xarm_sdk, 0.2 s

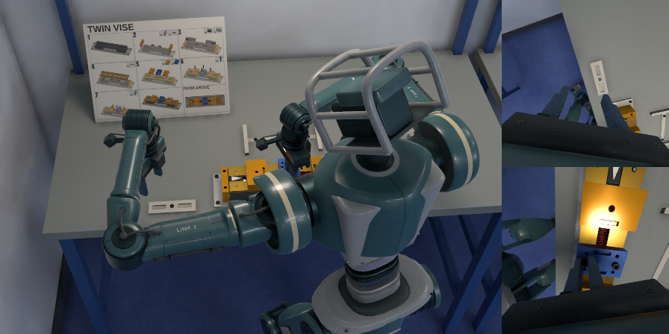R 302 47 90, -1 2 -100, 100 0 -1, 12. L 363 414 175, 0 -1 -100, 66 -75 1, 61. Base. Camera -687 597 1409, 60 -26 -75, -41 -91 -1
right.set_servo_cartesian([302.1, 46.6, 89.8, -179.3, -1.0, 90.0])
right.set_gripper_position(91)
left.set_servo_cartesian([362.7, 413.9, 174.7, 179.6, 0.0, 41.0])
left.set_gripper_position(471)
base.move(0.0, 0.0, 0.0)

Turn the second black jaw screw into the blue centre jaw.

right.set_servo_cartesian([301.4, 45.8, 89.9, -179.2, -0.5, 60.0])
right.set_gripper_position(47)
left.set_servo_cartesian([363.0, 413.9, 175.8, 179.6, 0.0, 41.0])
base.move(0.1, 0.0, 0.0)
